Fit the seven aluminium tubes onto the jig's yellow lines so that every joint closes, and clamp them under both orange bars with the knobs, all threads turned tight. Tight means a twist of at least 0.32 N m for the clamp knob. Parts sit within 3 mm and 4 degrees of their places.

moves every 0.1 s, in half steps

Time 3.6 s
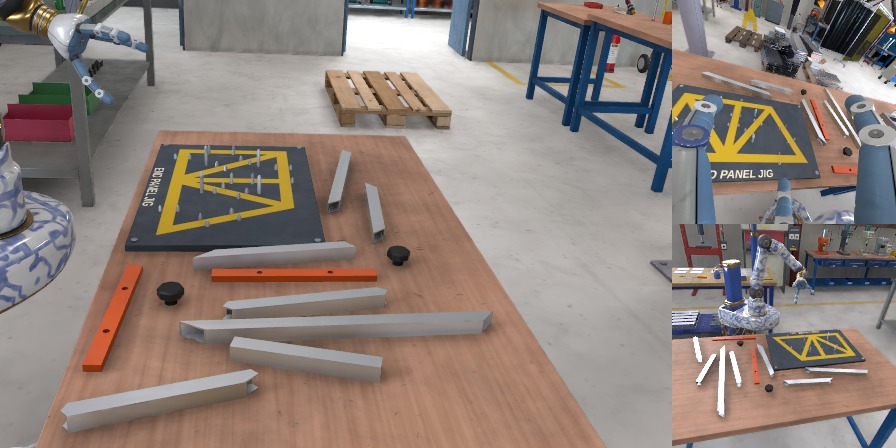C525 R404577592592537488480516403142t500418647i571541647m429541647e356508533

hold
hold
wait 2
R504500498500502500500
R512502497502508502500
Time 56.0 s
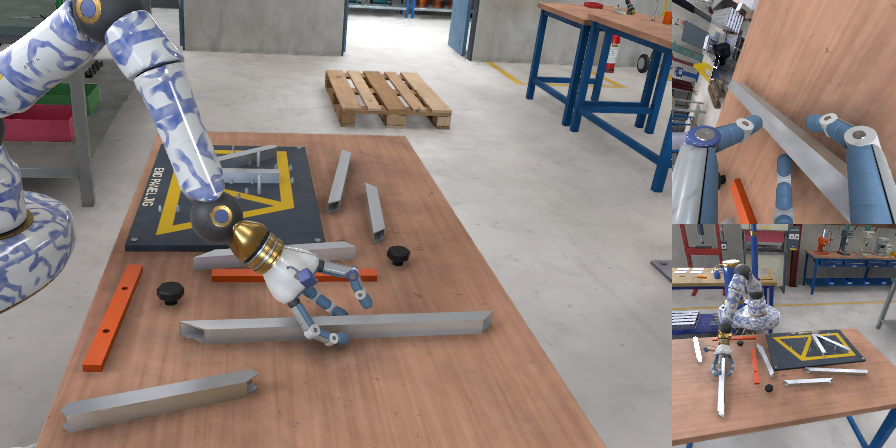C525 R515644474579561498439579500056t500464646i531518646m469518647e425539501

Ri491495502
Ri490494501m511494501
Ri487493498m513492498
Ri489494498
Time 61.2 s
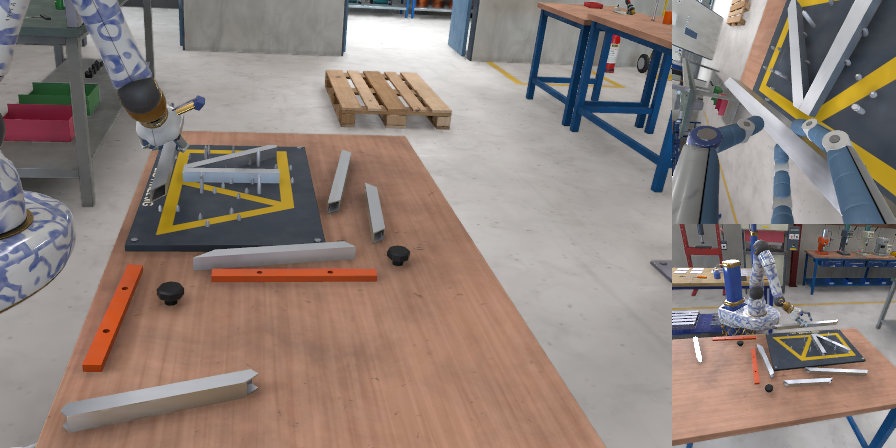C525 R421621604503561579498579439033t500466646i518508650m481507650e391513527

R496534504
R498520500
R498508498
hold
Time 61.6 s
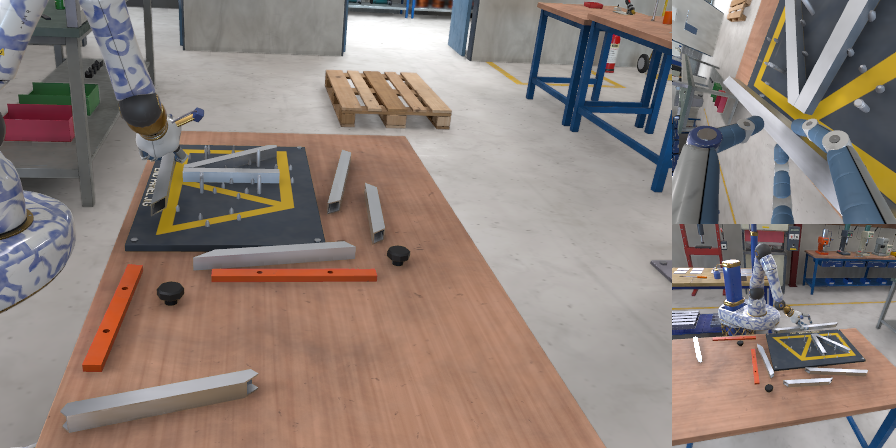C525 R420628606501561579500579439033t500466646i518508650m481507650e397516529

hold
hold
hold
hold
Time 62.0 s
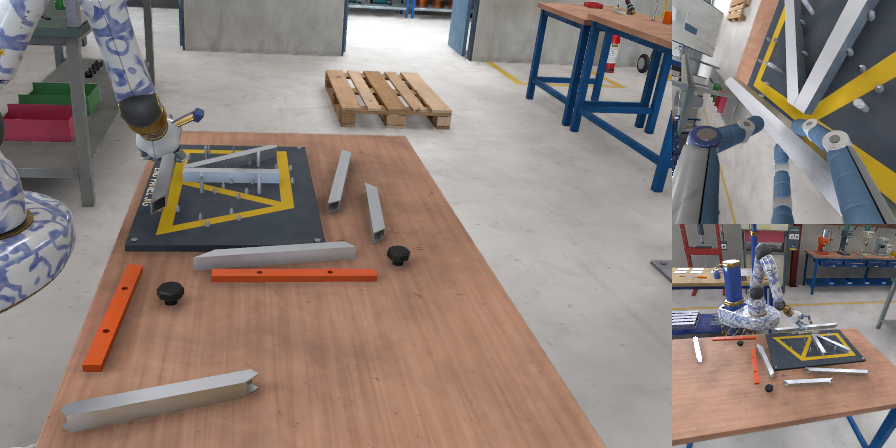C525 R420628606501561579500579439033t500466646i518508650m481507650e397516529

hold
hold
hold
R502500500
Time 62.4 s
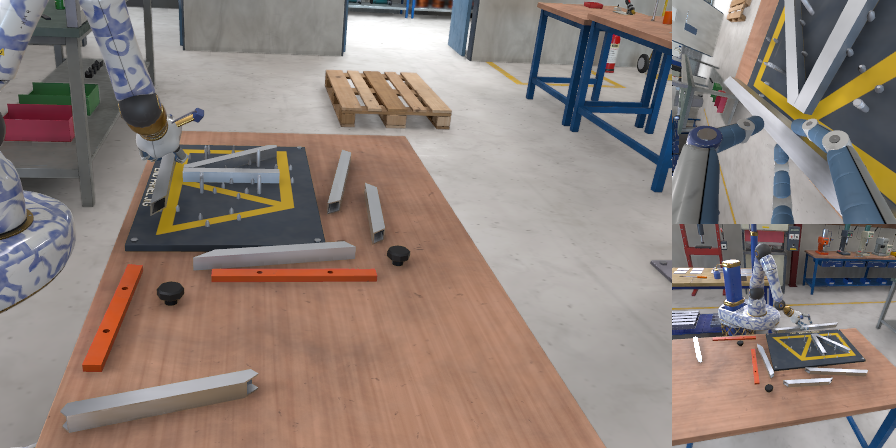C525 R420628606501561579500579439033t500466646i518508650m481507650e397516529

hold
hold
hold
R502510504498502496500
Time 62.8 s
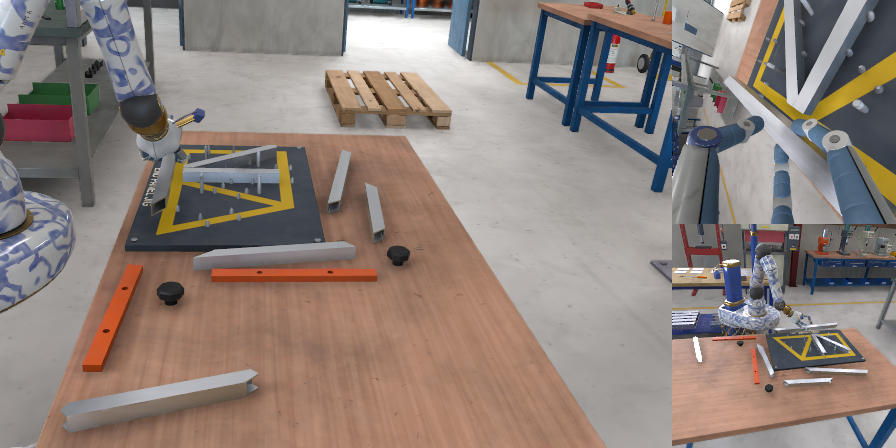C525 R420628606501561579500579439033t500466646i518508650m481507650e397516529

R506520508496502492500
R506520508496502492500
R504512504498502494500
R500504502498500496500
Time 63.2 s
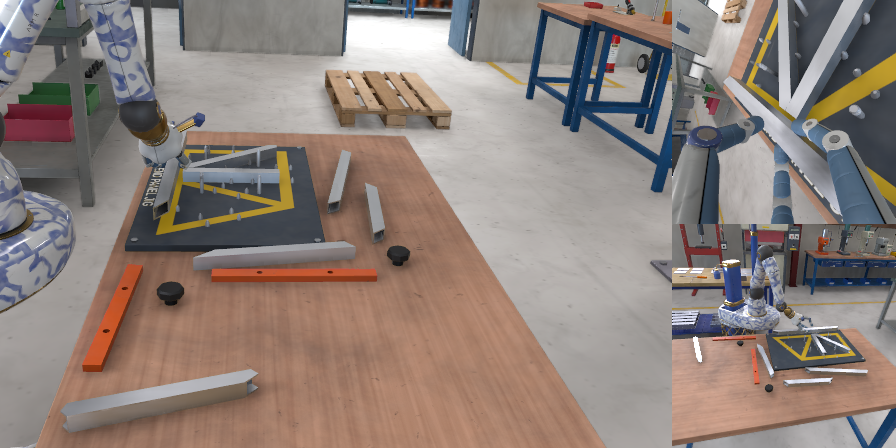C525 R422632607505563578503578437033t500466646i518508650m481507650e400518532

hold
hold
hold
hold
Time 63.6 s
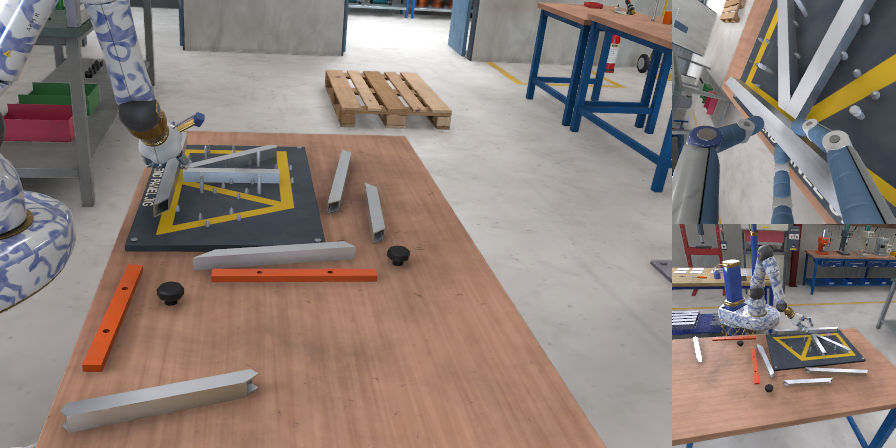C525 R422632607506563577503577436033t500466646i518508650m481507650e399518533

R500502500
R500506500502500500500
R500508502
R500508500502500500500
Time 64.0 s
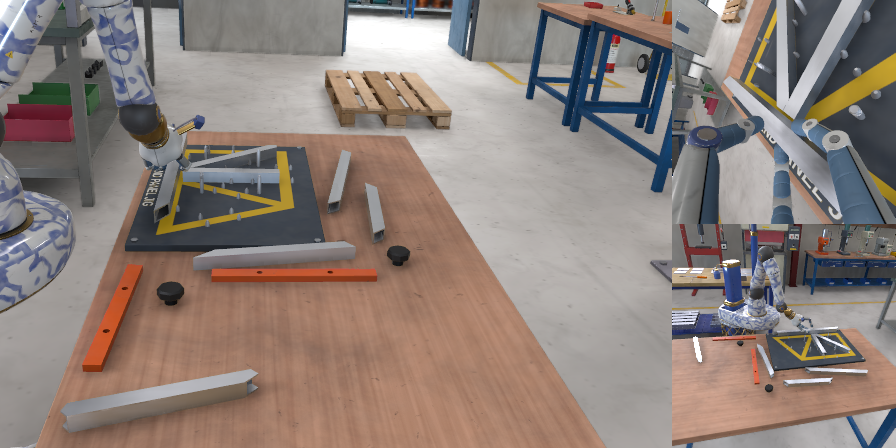C525 R422634608506563578503578437033t500466646i518508650m481507650e401519534

R500508500
R502508500
R504508500
R502508498
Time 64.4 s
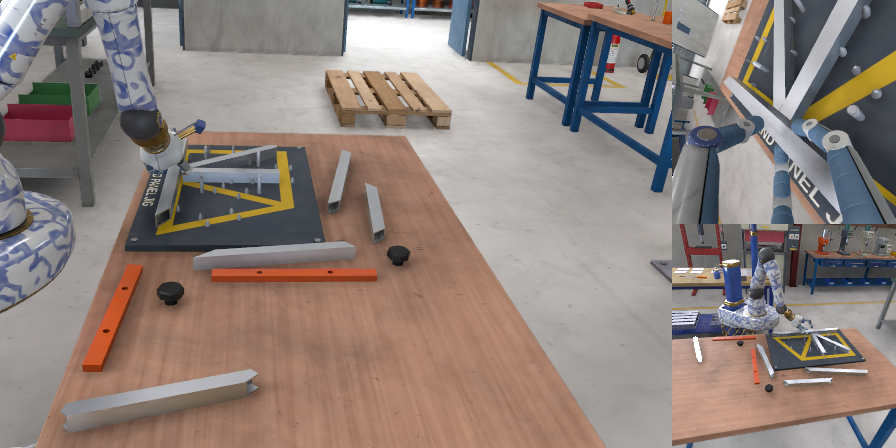C525 R422636608506562578503578438033t500466646i518508650m481507650e404521535

R502510498
R500510500
R500508500e512508499
R500508498e512508499
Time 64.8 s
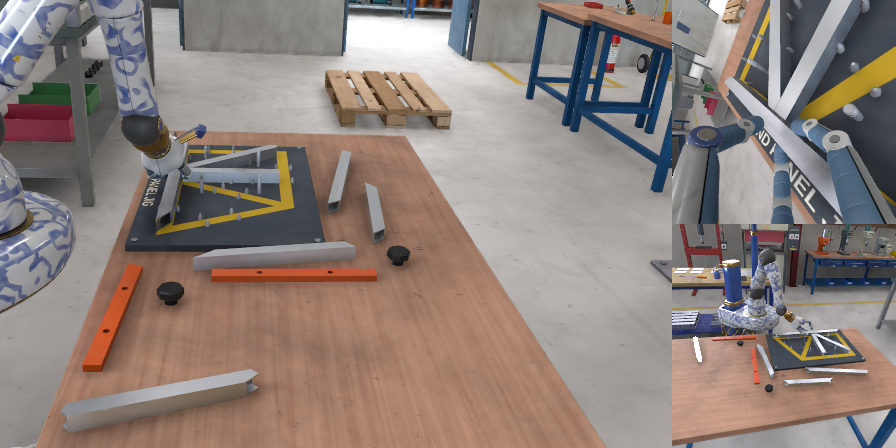C525 R422638608506562578504578438033t500466646i518508650m481507650e406522535

R500508498e508508502
R498506500
hold
hold
hold
